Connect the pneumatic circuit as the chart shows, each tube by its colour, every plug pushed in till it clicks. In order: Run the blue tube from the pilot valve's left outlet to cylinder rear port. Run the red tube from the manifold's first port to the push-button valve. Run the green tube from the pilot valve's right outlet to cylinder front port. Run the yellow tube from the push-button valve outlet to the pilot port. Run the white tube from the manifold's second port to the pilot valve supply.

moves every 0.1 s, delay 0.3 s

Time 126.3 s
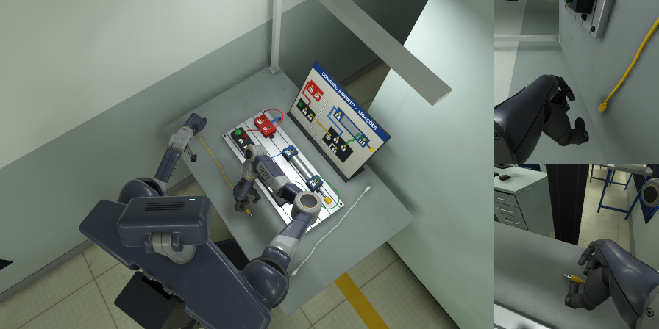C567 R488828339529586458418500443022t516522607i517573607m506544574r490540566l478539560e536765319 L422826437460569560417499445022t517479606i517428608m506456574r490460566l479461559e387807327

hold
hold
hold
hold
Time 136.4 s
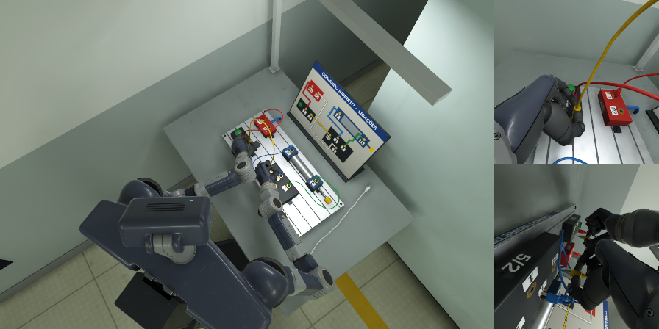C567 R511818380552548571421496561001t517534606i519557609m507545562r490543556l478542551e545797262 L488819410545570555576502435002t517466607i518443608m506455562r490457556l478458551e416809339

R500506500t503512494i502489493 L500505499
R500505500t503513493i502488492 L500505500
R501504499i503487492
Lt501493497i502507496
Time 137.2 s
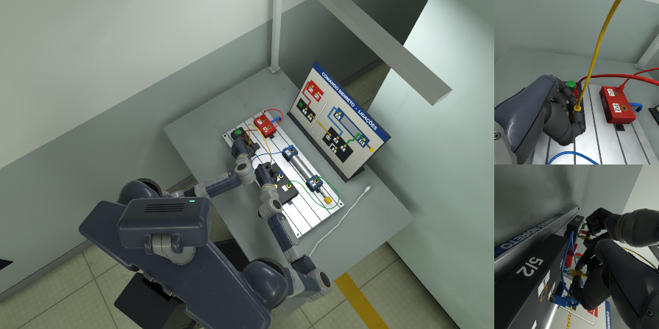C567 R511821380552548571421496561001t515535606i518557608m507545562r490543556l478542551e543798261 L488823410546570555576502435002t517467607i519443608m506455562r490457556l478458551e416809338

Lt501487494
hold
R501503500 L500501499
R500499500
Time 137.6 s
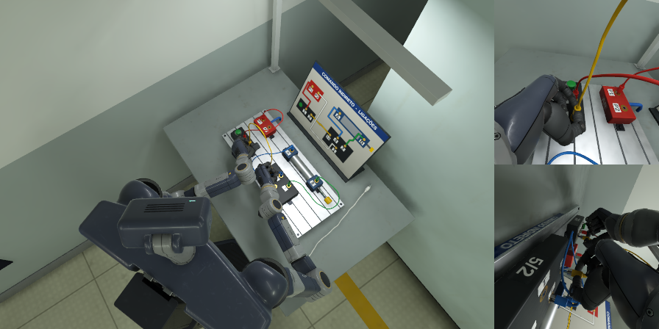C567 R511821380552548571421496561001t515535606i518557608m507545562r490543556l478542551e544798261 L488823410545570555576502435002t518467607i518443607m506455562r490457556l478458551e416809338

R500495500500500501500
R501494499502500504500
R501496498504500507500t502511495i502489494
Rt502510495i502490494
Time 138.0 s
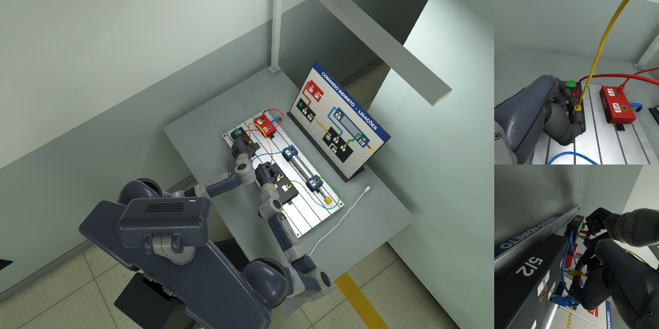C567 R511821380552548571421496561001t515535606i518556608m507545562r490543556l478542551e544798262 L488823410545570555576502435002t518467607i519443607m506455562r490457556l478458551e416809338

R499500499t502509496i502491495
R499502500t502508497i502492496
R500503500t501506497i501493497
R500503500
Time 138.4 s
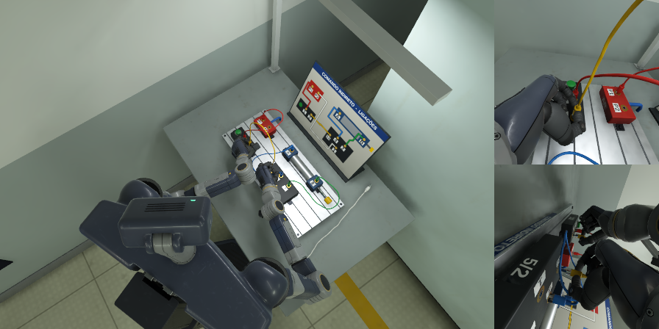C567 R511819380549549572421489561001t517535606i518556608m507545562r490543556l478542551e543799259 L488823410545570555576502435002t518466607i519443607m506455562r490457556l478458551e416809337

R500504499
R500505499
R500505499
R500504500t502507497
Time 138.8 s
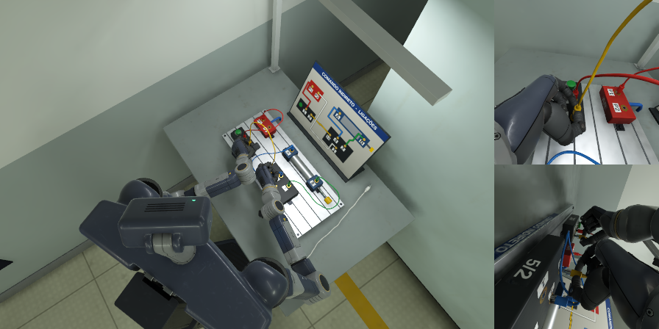C567 R511820380549549572421489561001t516535606i518557609m507545562r490543556l478542551e542799259 L488823410545570555576502435002t518466607i519443607m506455562r490457556l478458551e416809337

R500503500t502508496i502491495
Rt502510495i502490494
Rt502511495i502489494
Rt503513494i503488493
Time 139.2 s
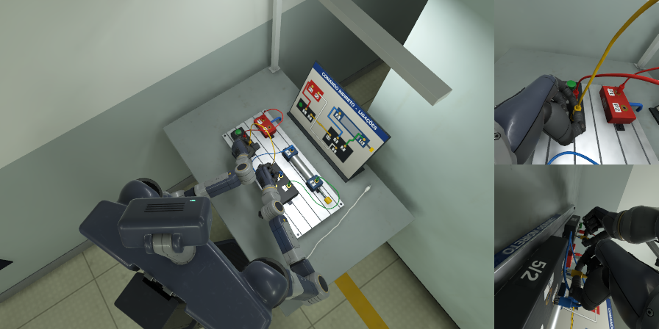C567 R511822380549549572421489561001t516535606i518557609m507545562r490543556l478542551e541800258 L488823410545570555576502435002t518466607i519443607m506455562r490457556l478458551e416809337

Ri503487492
Rt503516492i503485491 Lt501484491i503514491
Rt504521487i504480486 L499502499t501479487i504518487m500500501
R500503500i505480486 Li504519487
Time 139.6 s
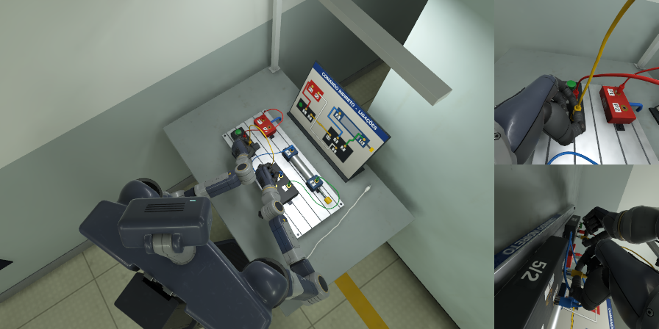C567 R511822380549549572421488561001t516535606i518556608m507545562r490543556l478542551e541800258 L488823410545570555576502435002t518466607i519443607m506455562r490457556l478458551e416809337

R500504500i504479485 L499503499t501478486
R500504500t505521487 L499504499
R500505500 L499506499
R501508500 L499509499
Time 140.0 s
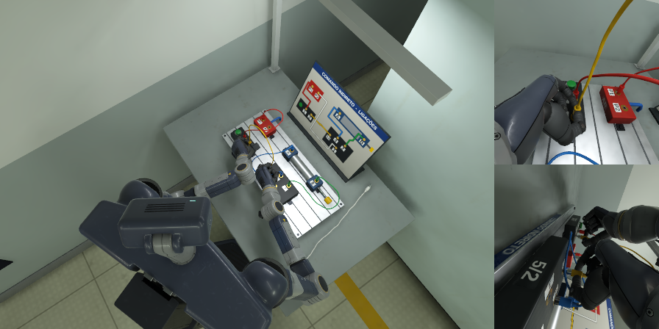C567 R511822380549549572421488561000t516535606i519557609m507545562r490543556l478542551e541800258 L488823410546570555576502435002t518466607i519443607m506455563r490457556l478458551e415809337

R501511500 L499510499
R501512500 L499512499
R501513501 L499513499
R501512501 L500513499
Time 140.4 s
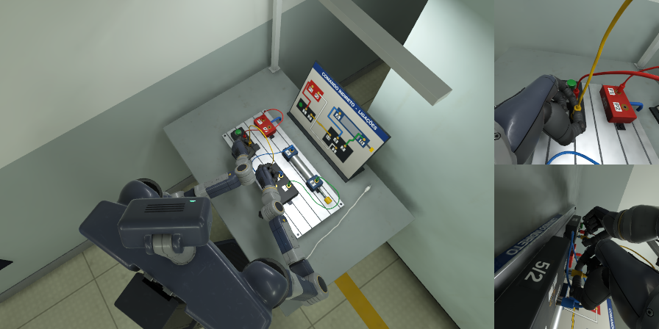C567 R511823380548549573421488560000t515536606i519557609m507545562r490543556l478542551e541800258 L488824410546570555576502435002t518466607i519443607m506455563r490457556l478458551e415809337

R501512500 L500511500
hold
R501507500 L499507500
R500503500 L499503500
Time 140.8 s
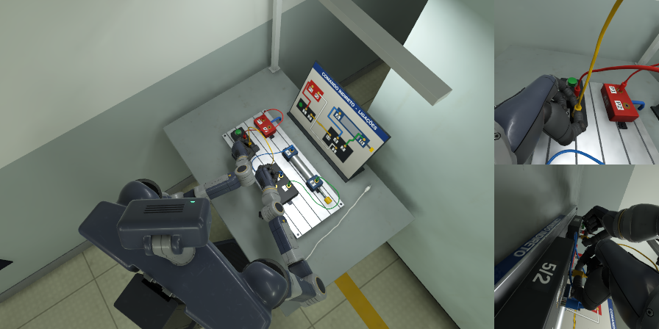C567 R511825380548548573421488560000t514536606i519557609m507545562r490543556l478542551e539801258 L488825410546569556576502435002t519466607i519443607m506455563r490457556l478458551e415809336

L499502500
R500503500
hold
hold
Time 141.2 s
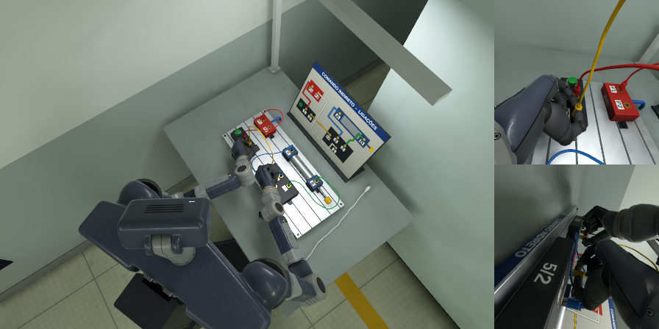C567 R511825380548549573421488560000t513536605i519557609m507545562r490543556l478542551e540801258 L488826410546570555576502435002t519466607i519443607m506455563r490457556l478458551e415810336

R500501499t507518489i504482486m500500501 L499501500t500488494i502511494
R500500499t505507497i501494494m500499505r500498504l500500502 L499499500t500500499i500501500
R500500499t503493500i499508498m500498508r500496506l501497505 Lt500502500i500498500
R500500499t502488501i498514499m499500506r500499505l501498504 Lt500503501i499497500
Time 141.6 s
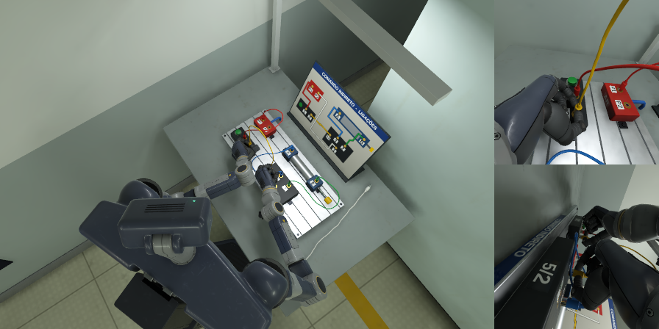C567 R511825380549549573421488560000t513536606i519557609m507545562r490543556l478542551e540801258 L488826410546570555576502435002t519466607i519443607m506455563r490457556l478458551e415810336

R500499499t502487502i498514501m499500506r500500503 Lt500504502i499496500
R499498499t502489501i499507501m500500505r500500502l500500502 L499498499t499507500i498491500m500501503r500501502l500501501
R497494496t502492500r500500502 L497494496t498510498i498488500m500501506r500503503l500500503
R494488492i500499500r500500502l500500502 L494488492t498507499m500500506r500501505l500501503
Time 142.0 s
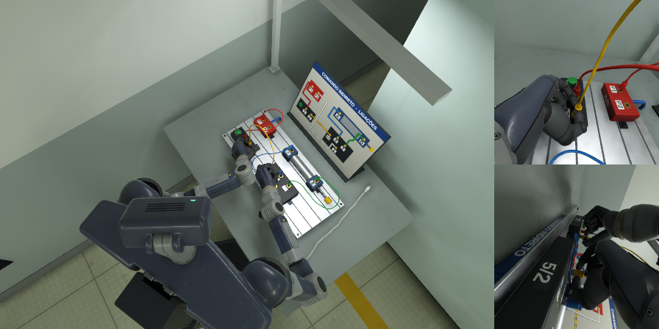C567 R511825380549549572421489561008t516530606i518564607m507543570r490540561l479539555e540801258 L488826410545570555576502435005t519468607i519441608m506455563r490457556l478458551e415810336

R491478487t500498500r500500502 L490477487i499495500m500500506r500501503l501502506
R490469485t499502500r500500502l501500502 L489468485m500500505r500500502
R492461488t499504500 L491461487500501500500r500500502l500500503e500498507
R497455493t499504500 L496456489500503500500m500500502r500500502l500500502
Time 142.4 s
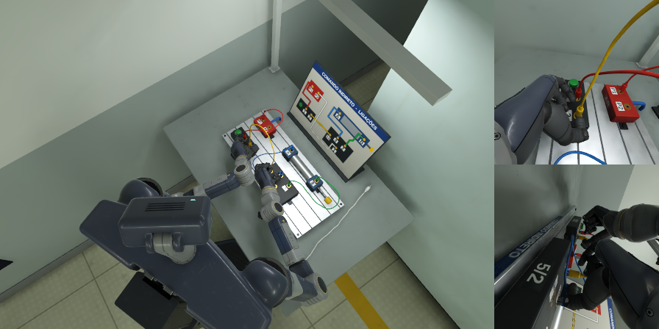C567 R510822379549549572421489561023t518519606i517571608m506543574r490540564l478539557e540800257 L486823408545570555576502435020t517478606i517430608m506456569r490459559l478459553e414810335

R508450496499500501500 L502454486500509501500r500500502
R518447497498501501500 L507455478499516501500r500500502
R527447496498501500500 L511459469499524501500r500500502
R532449495498501500500 L513464462499530502500r500500502
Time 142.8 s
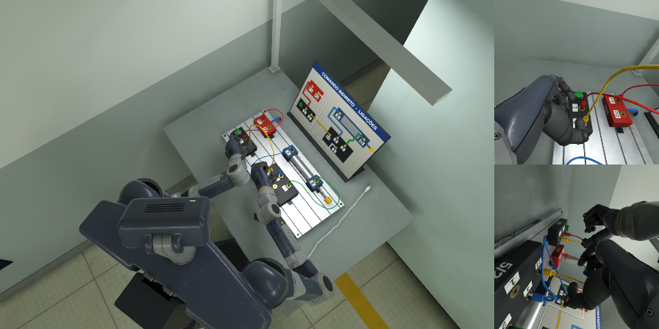C567 R507806374549549572421489561020t517522606i517571608m506543574r490540566l479539559e546796259 L483807403547570554575501433021t517479607i517428608m506456574r490459562l478460558e414809336

R535457495498501500500 L515475459499532503500e497500503
R536466496497501501500 L516485458499532503500e495501500
R537477497497501501500 L516493459499532502500e493502494
R537486496498501501500e515466478 L516497459499533502500e493502491
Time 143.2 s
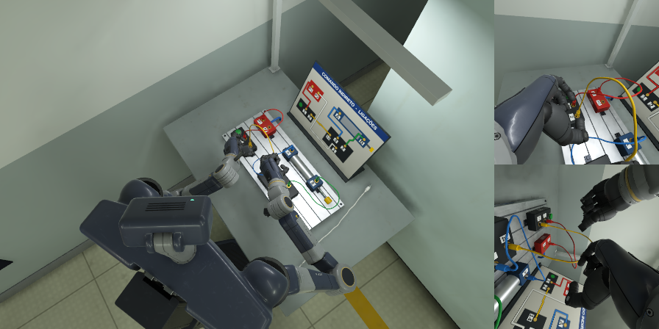C567 R518783372549552570422490562019t517523606i517571608m506543574r490540566l479539559e562780264 L488789390560572534548502412022t517479607i517428608m506456574r490459565l478461559e416809339

R537492496498501501500 L516499459499533503500
R537493496497501500500 L517499459500533503500
R537495496497501500500 L518500459500532502500
R536496496497501501500 L518500460500532502500
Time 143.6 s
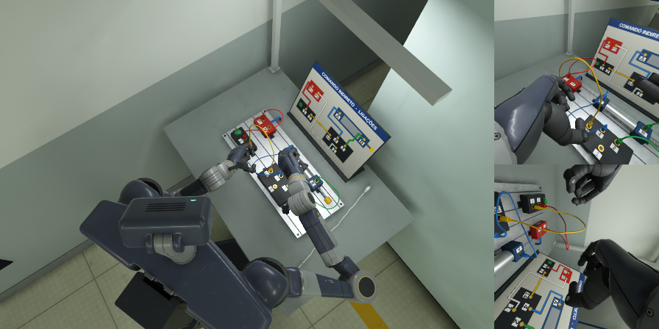C567 R534773370549555568423491563019t517523606i517571608m506543574r490540566l479539559e571763257 L495785370566575502501501400022t517479607i517428608m506456574r490459565l478461559e413809338

R536497496497501501500 L518500460501533502500
R536498496498501501500 L519500459501533502500
R536500496498501501500 L519500458501532502500e511487529
R536501496497501500500 L519499458502532502500e515484531
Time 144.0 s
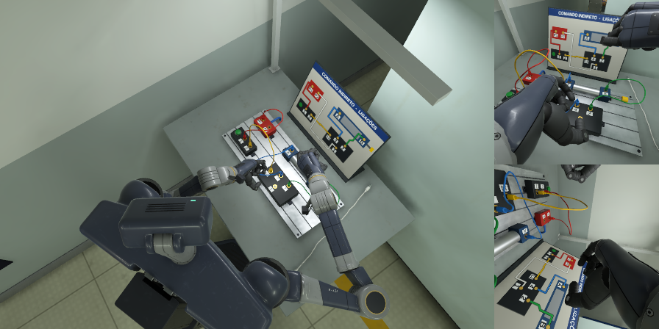C567 R551770368549558564424493565019t517523606i517571608m506543574r490540566l479539559e573751248 L502785351556578472454501411022t517479607i517428608m506456574r490459565l478461559e413809340

R535502496497501500500 L520499458502533502500
R536503496497501501500 L520500457502533502500
R536505496497501501500 L520500457502532501500
R536507496497501500500e499508501 L521500456502532501500
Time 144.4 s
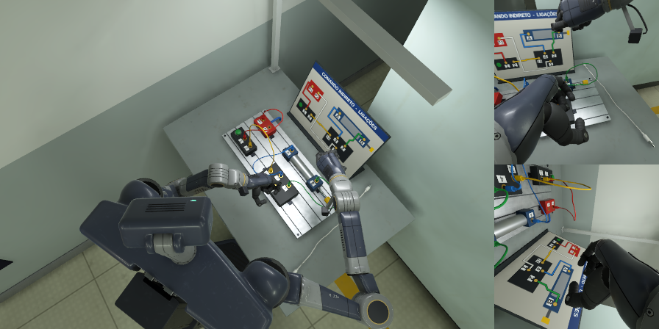C567 R567771366550561561425495566019t517523606i517571608m506543574r490540566l479539559e573747243 L509785332534580452417501444022t517479607i517428608m506456574r490459565l478461559e418804351

R535515496497501500500e499510504 L520504456502532500500
R535523496498501500500e498514506 L520509456502532500500
R535531497498501501500 L520517455502532500500
R536538496497501501500 L520525455502532499500
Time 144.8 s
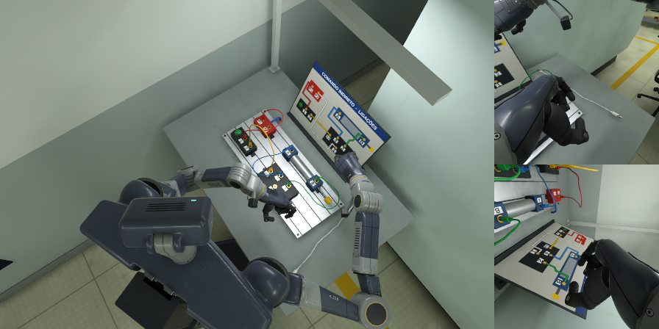C567 R584773363550565558426497567019t517523606i517571608m506543574r490540566l479539559e572751242 L516785312506583444401500490022t517479607i517428608m506456574r490459565l478461559e432795360

R535544496497501500500 L519532456502531499500
R532546497498501500500e495521514 L518536458502529499500
R524545498498501500500e495518514 L514538467502522498500
R516541498e494518513 L509537477502515498500
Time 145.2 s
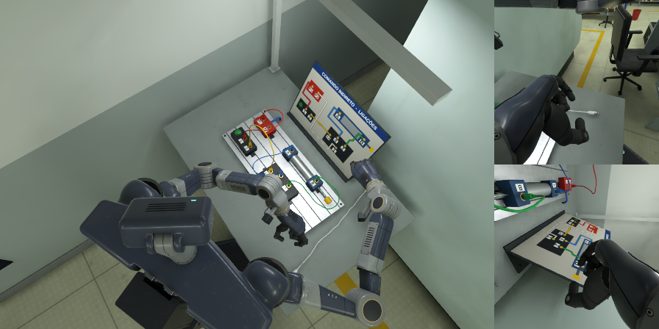C567 R600787361549568555427498568019t517523606i517571608m506543574r490540566l479539559e571759245 L523792293479585451408500538022t517479607i517428608m506456574r490459565l478461559e449787358

R507534499e493516510 L504534488501508499500
R501528499 L500529496
R498520499 L499522500
R498513499 L498515500
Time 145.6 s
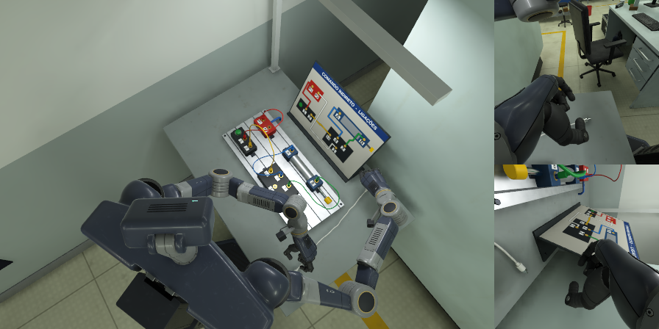C567 R612807360549569553428499569019t517523606i517571608m506543574r490540566l479539559e568768251 L529808279466586463427500568022t517479607i517428608m506456574r490459565l478461559e461784349

R499505500
R499501500
hold
L499500500
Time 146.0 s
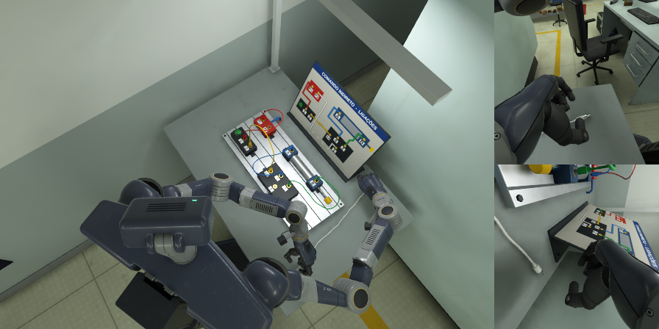C567 R612817360550569552428500569019t517523606i517571608m506543574r490540566l479539559e566773253 L529818278465586464428500570022t517479607i517428608m506456574r490459565l478461559e460787347

hold
hold
hold
R498498500 L498499499
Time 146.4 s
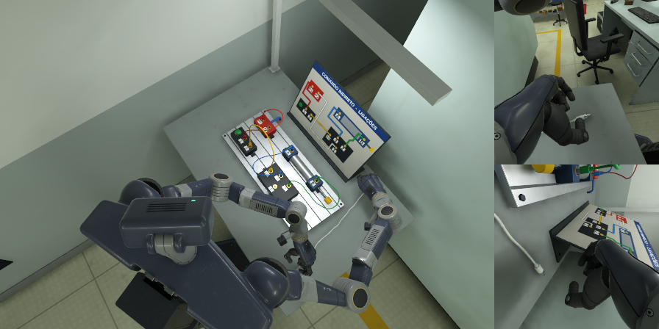C567 R612817360550569552428500569019t517523606i517571608m506543574r490540566l479539559e566773253 L529818278465586464428500569022t517479607i517428608m506456574r490459565l478461559e459787347

R497498500
hold
L498500500
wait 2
R499501499e501501501 L498501500e502501501
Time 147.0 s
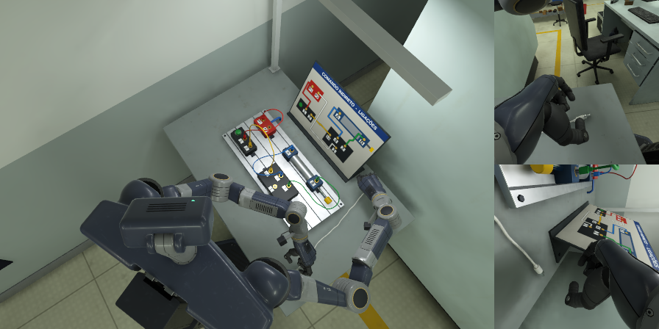C567 R612817360550569552428500569019t517523606i517571608m506543574r490540566l479539559e566773253 L529818278465586464428500569022t517479607i517428608m506456574r490459565l478461559e459787347

R499507499e501507501 L498508500e502507501
R499515500e501516502 L499516500e501515500
R498522500e500521503 L499522500e501520499
R498523500e499522502 L499523499e501521499
R499519499e500520502 L499519499e501520500
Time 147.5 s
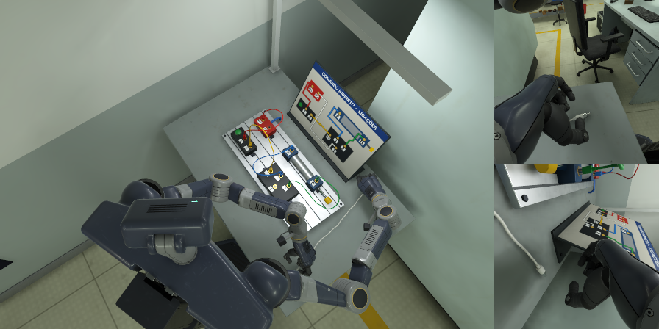C567 R612819360550569552428500569019t517523606i517571608m506543574r490540566l479539559e566774253 L529821278465586464428500570022t517479607i517428608m506456574r490459565l478461559e459788347

R499511499e501515501 L498512499e502516500
hold
hold
hold
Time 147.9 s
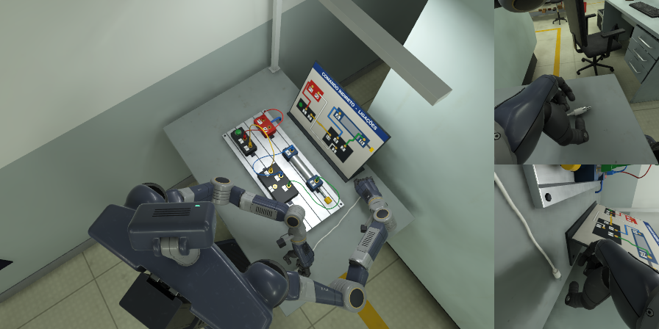C567 R612829360550569552428500569019t517523606i517571608m506543574r490540566l479539559e566783253 L529830278465586464428500569022t517479607i517428608m506456574r490459565l478461559e459797347

R498500500
L499500500
R499501501t501504500i501495500 L500502499t501494499i501505500
R501506503 L502506496
R503511504499501500500 L503511493i500505500
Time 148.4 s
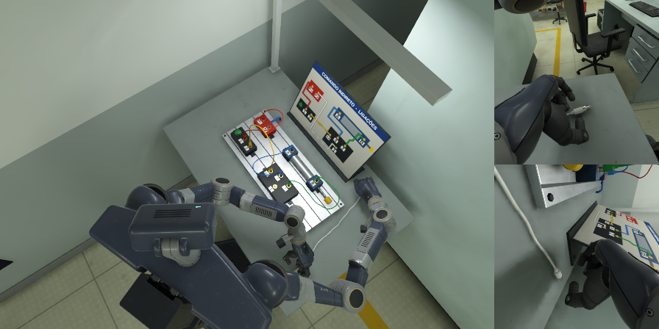C567 R612829360550569552428500569019t517523606i517571608m506543574r490540566l479539559e566785253 L529831278465586464428500569022t517479607i517428608m506456574r490459565l478461559e459799347

R504514505t500502500i500498500 L504515493i500503500
R503515504500500500500t500502500 L504517494500501499500
R500515502t500498500 L501516496t500499500
R499513501t500502498i501496498m500500498r500500499l500500499 L500513498t499500500i500503499
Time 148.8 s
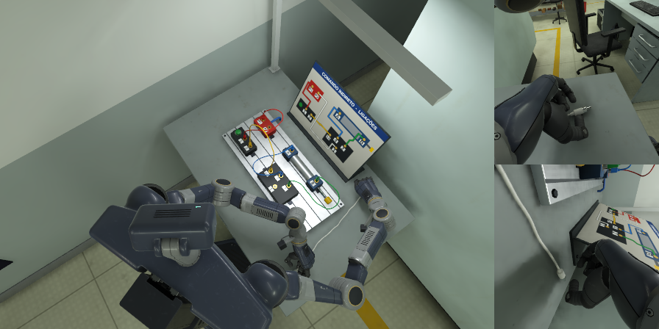C567 R613832361550570552428500569013t517527606i518566608m506543574r490540566l479539559e566786255 L530833276465586464428500570014t518473606i517433608m506456574r490459565l478461559e460799345

R499508500t500500499i500499500m499500500r500499500l500500501 L499509500i500501500
R498505499t500504499i500497499m500500499r500500499l500500499 L498505500t500498499i500502499
Rt500500501i499502501m500500501r500500501l500500501 Lt500499500i500499500
Lt500499501
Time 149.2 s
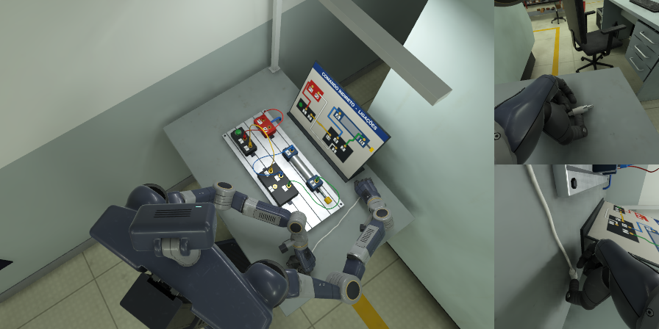C567 R615839362550570552428500569011t517527606i518564607m507543574r490540566l479539559e564789259 L531840274465587464429500570011t518472606i518435608m506456574r490459565l478461559e461800342

Ri499503501 Li500499501
Ri499503501 Li500499501
Rt501499501
R499501500 Lt499500501
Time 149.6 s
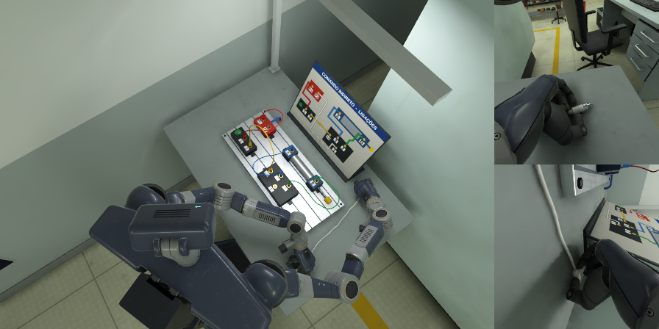C567 R614840362550570552428500570009t517530606i518563607m506543574r490540566l479539560e564789259 L531841275465587464429500570010t518471605i518436607m506456574r490459565l478461559e461801342

Rt500504501i500496501 Lt499495501i500505501
L499502499i500505500
Ri501495500 Lt500496500i501505500
R500502499t501502500i501495500 Li501505500
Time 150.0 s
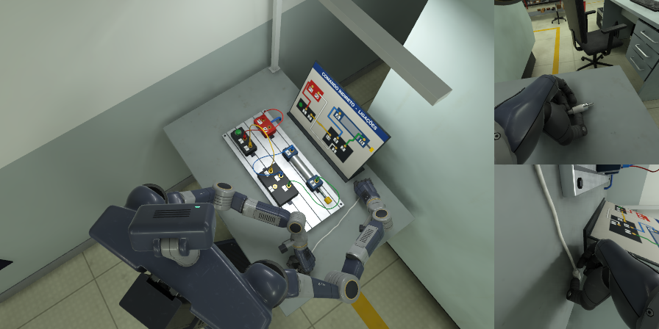C567 R614840362550570552428500570010t517530606i518565607m506543574r490540566l479539560e564789260 L531841275465587464429500570010t518471606i518435608m506456574r490459565l478461559e461801342

Rt501502500i501495500 Li500505500
Ri501495500 Lt499500499i500502499
Rt501498499i500499499 Lt500495498i501506497m500500498r500500498l501500498
Rt501502498i501497498m500500498r500500498l500500498 Lt501492496i502508495m500500497r500500497
